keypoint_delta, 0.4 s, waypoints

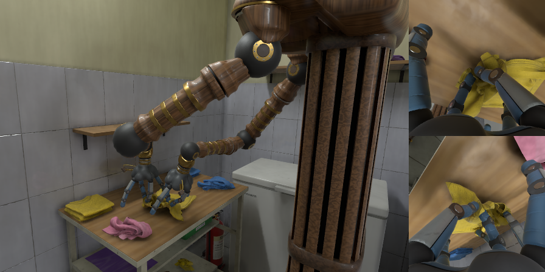R -140 502 1047, -30 93 21, -76 -37 54, 1, tips 0 -7 180, 115 0 177, 0 14 180, -115 0 177. L -281 522 1127, 0 100 0, -64 0 77, 1, tips 0 6 180, 115 0 177, 0 -15 179, -123 0 175. Base. Camera 592, 0 17 98, 100 -3 0

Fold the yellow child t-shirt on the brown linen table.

R505457505502501500509506495t500510495i500500500m500486492r500500500 L499457515503501493499501502t500490494i500500500m500513493r494500496 B500500500
